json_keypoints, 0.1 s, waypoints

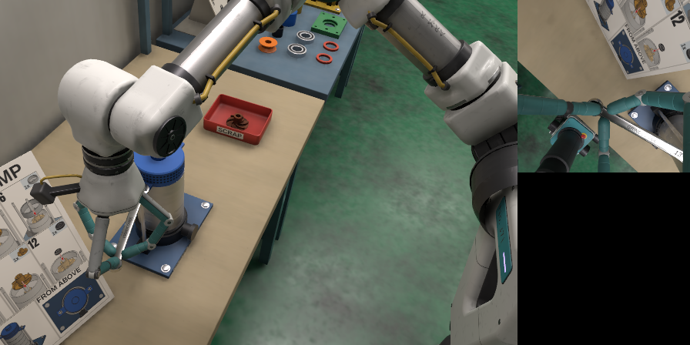R 574 92 941, -3 12 -99, 17 -98 -13, 10, tips 0 -11 166, 10 6 166, -10 6 166. Base. Camera 328 430 1573, 12 -69 -71, -95 -29 12
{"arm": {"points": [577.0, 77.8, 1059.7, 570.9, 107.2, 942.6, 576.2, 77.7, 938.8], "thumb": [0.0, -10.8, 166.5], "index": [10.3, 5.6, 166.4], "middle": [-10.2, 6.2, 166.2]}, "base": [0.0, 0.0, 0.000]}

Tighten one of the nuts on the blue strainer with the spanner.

{"arm": {"points": [595.5, 79.9, 1059.8, 593.4, 104.4, 941.9, 594.3, 84.6, 939.4], "thumb": [0.0, -10.8, 167.3], "index": [-1.6, 4.5, 159.4], "middle": [2.0, 2.9, 159.1]}}
